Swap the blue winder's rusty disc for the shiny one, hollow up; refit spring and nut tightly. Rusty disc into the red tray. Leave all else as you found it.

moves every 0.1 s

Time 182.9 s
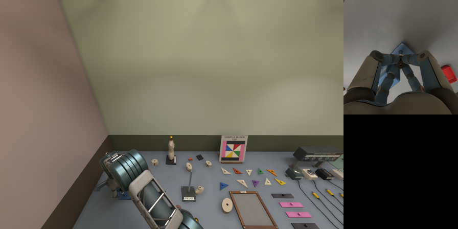C531 R418695345500600500514500599016t500483657i517500657m500517657r483500657e463588307

R500499500500555500500m499465476
R500499500500555500500m499465476
R500499500500554500500m499465476
R501499500500554500500m499465476e498502493
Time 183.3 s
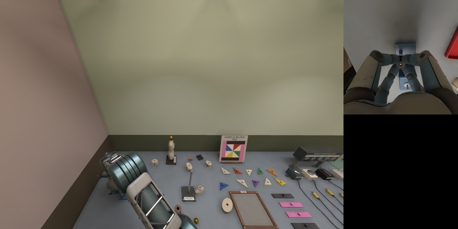C531 R418696345500600500581500559016t500483657i517500657m500517657r483500657e462589306

R501499500501555500500m498465476
R500499500501555500500m498465476
R500499500500554501500m498465476
R500499500500553501500m498465476
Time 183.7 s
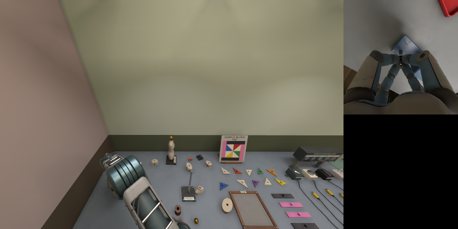C531 R418696345500600500599500484016t500483657i517500657m500517657r483500657e461590304

R500499500500543500500m498465476
R500499500500531500500m498465476
R500499500500517500500m498465476
Rm498465476r534500476
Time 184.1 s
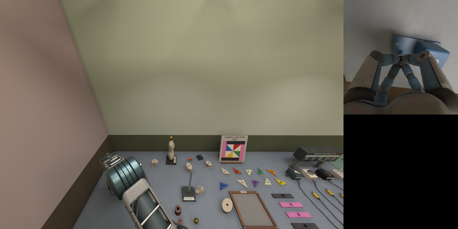C531 R418696345500600499580500440016t500483657i517500657m500517657r483500657e461591303

Rt499518491i475500485m498472483r527500483
Rt499516492i478500487m498474485r525500485
Rm498474485
Rt500508496i488500494m499486493r513500493
R500499500501499500500t500501500i499500500m500499500r501500500
R501499500501497500500t500498500i502500500m500502500r498500500
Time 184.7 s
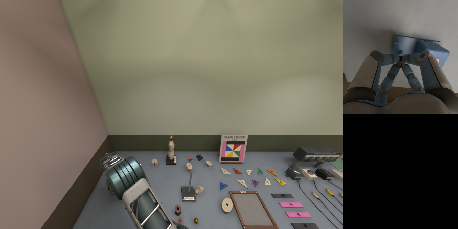C531 R418696345500600500580500440018t500482657i518500657m500518658r482500657e461590303

R500500500500493500500t500496500i504500500m500504500r496500500
R500500500500481500500t500495499i505500499m500506499r495500499
R500500500500463500500t500495500i505500500r495500500
R501500499500450500500
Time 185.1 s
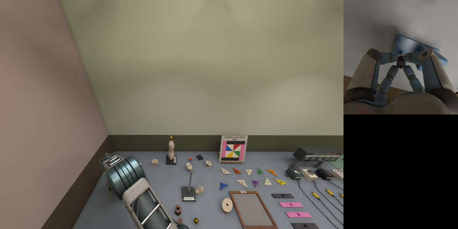C531 R418696345500600500594500466028t500477657i523500657m500524657r477500657e461590303

R501500500500446500500m500501500
R501500500500445500500
R500499500500445500500
R500500500500446500500e500501502
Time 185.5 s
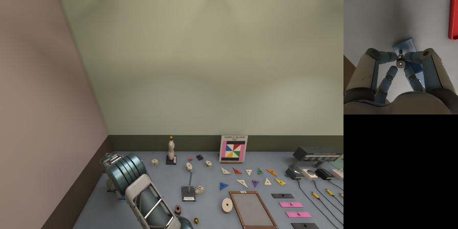C531 R418696345500600500590500544031t500475657i525500657m500525657r475500657e462588305

R500500500500446499500
R500500499500445499500
R501499500500445500500
R501500501499446500500
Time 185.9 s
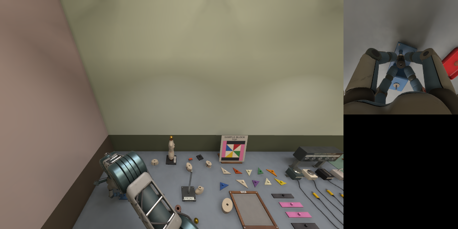C531 R418695345500600500532500595031t500475657i525500657m500525657r475500657e463588306

R500500500500446500500
R500500500500446500500
R500500500500445500500
R500500500500445500500
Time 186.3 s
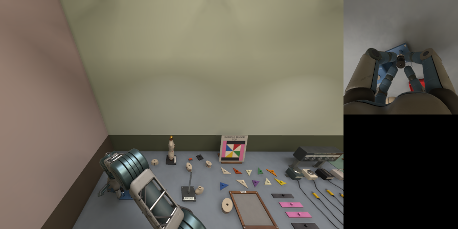C531 R418695345500600500455500589031t500475657i525500657m500525657r475500657e464587308

R500500500500446500500
R501499500500446500500
R501499500500445499500
R500500500500445499500
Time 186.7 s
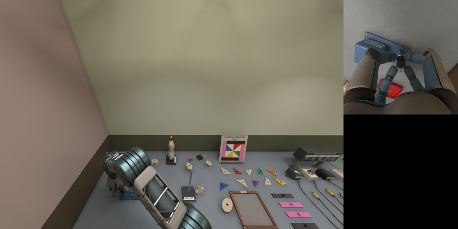C531 R418695345500600500405500530031t500475657i525500657m500525657r475500657e465587310

R500500500500446500500
R500500500500446500500
R500500500500445500500e501501502
R500500500500451500500
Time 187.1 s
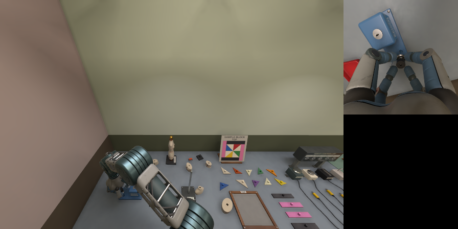C531 R418695345500600500412500453031t500475657i525500657m500525657r475500657e466588311

R500500500500463500500
R501499500500477500500t500510500i490500500m500490500r510500500
Rt500507497i489500495m500489495r511500495
R500500500500501500500t500503500i496500500m500497500r503500500
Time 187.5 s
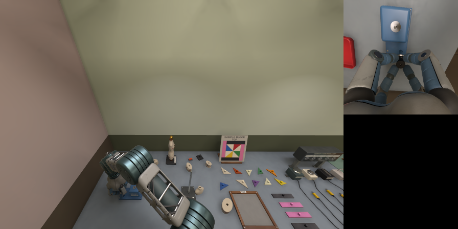C531 R418695345500600500436500424019t500481657i519500657m500519657r481500657e467588312

R500500500500507500500t500502499i498500499m500498499r503500499
R500499500500520500500t500514494i481500491m500481491r521500490
R500500500500538500500t500524486i465500477m500465477r536500477
R500500500500550500500t500526483i461500471m500461471r539500471
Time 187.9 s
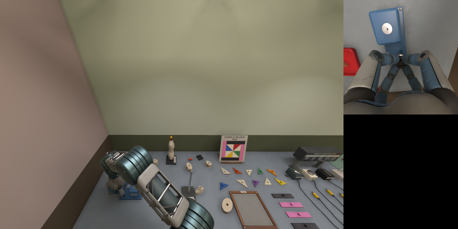C531 R418696345500600500416500446016t500483656i517500656m500517656r483500656e466588312

R500499500500554500500t500528481i459500467m500459467r541500467
R500499500500554500500
R500499500500554500500
R500499500500555500500
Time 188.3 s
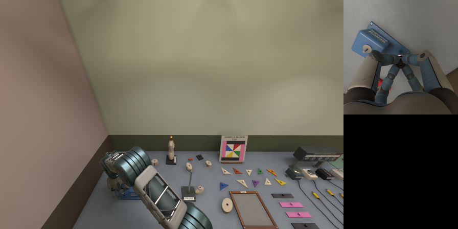C531 R418696345500600500402500521015t500483656i517500656m500517656r483500656e465588310

R500499500500555500500
R500499500500555500500t500523486i465500475m500465475r536500474
R500499500500555500500t500519489i471500480m500470480r531500479
R501499500500555500500t500522487i467500476m500466476r534500475e496501493
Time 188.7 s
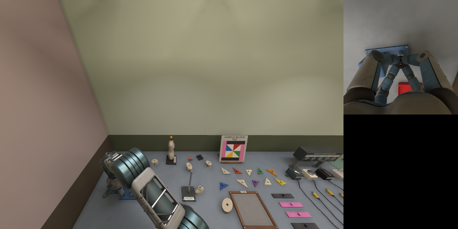C531 R418696345500600500447500585015t500483656i516500656m500517656r483500656e464588309

R501499500500555500500t500525484i463500472m500462471r538500471
R501499500500556500500t500527482i460500468m500459467r541500467
R501499500500556500500
R501499500500556500500i460500467
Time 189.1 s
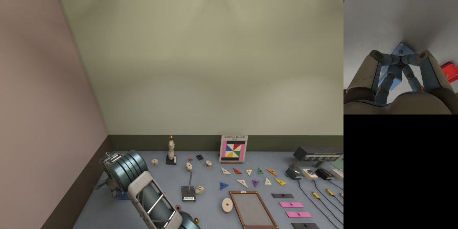C531 R418695345500600500523500597015t500483656i517500656m500517656r483500656e463588306

R501499500500556500500
R501499500500556500500
R501499500500557500500
R501499500501557500500
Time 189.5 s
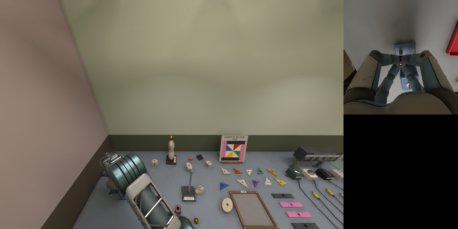C531 R418695345500600500585500553015t500483656i517500656m500517656r483500656e462589305

R501499500501557500500
R501499499500557500500
R500499499500558500500
R500499499500552500500
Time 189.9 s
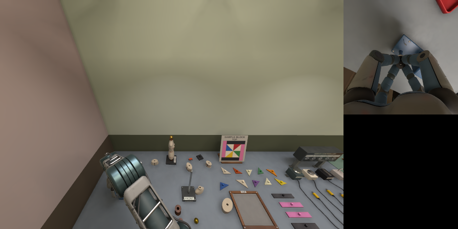C531 R418695345500600500597500477015t500484655i516500656m500517656r483500656e461590304

R501499499500540500500
R500499498500526500500i462501470r543501466
R500500499501514500500
hold
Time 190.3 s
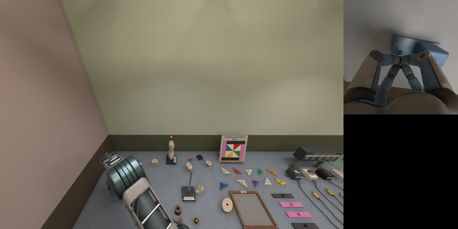C531 R418695345500600500582500443015t500484655i516500656m500517656r482500657e461590303

hold
Rt500520488i469501478m500467477r534501476
Rt500507497i488500494m500488494r513500494
Rt500499500i501500500m500501500r499500500
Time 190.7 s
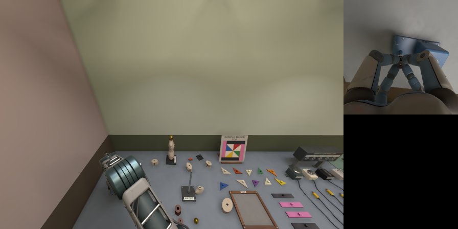C531 R418695345500600500581500442016t500483656i517500656m500518656r482500657e461590303

Rt500497500i503500500m500503500r497500500
Rt500495500i504500500m500505500r495500500
Rt500490501i510500500m500510500r490500500
Rt500489501i511500500
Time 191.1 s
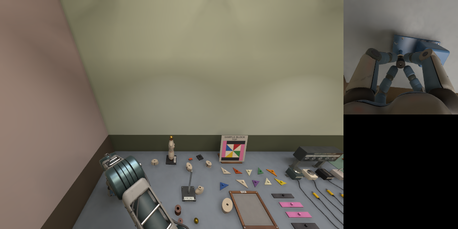C531 R418695345500600500580500440027t500477656i522500657m500523657r477500657e461590303

Rt500494501i507500501m500506501
R500498500
R500490500
R500481500
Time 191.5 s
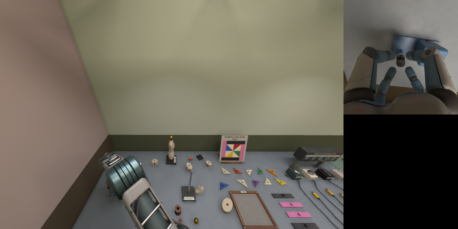C531 R418693345500600500580500440040t500471657i529500658m500529657r470500657e461589302

R501472500
R503467498e507485490
R506466495e509482487
R510468492e511480486
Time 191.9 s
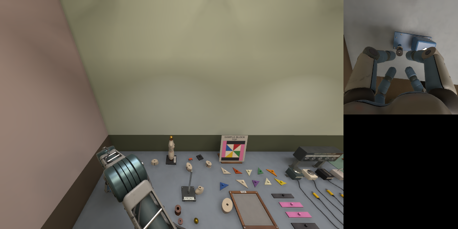C531 R420680343500600501580500440040t500471657i529500658m500529657r470500657e465582298

R513479491
R514490490
R508497493499500500500
R503499497
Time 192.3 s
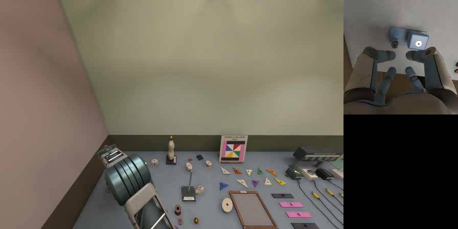C531 R424675340500600500580500440040t500471657i529500658m500529657r470500657e469577294

hold
hold
R500500500
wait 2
R500501500
hold
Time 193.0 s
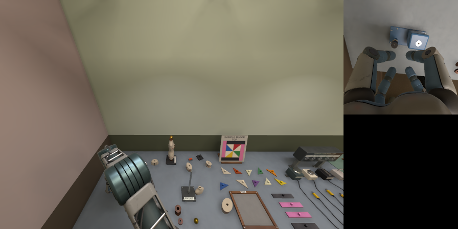C531 R424676340500600500580500440040t500471657i529500658m500529657r470500657e469577294

hold
hold
hold
hold
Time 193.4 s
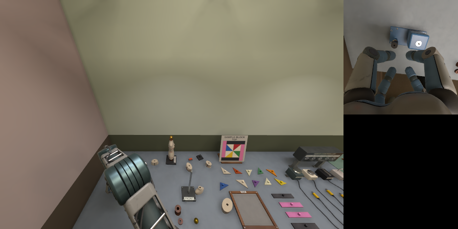C531 R424676340500600500580500440040t500471657i529500658m500529657r470500657e469577294

hold
hold
hold
hold
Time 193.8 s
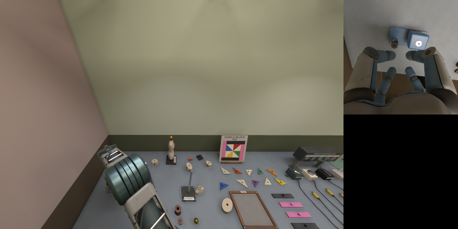C531 R424676340500600500580500440040t500471657i529500658m500529657r470500657e469577294

done
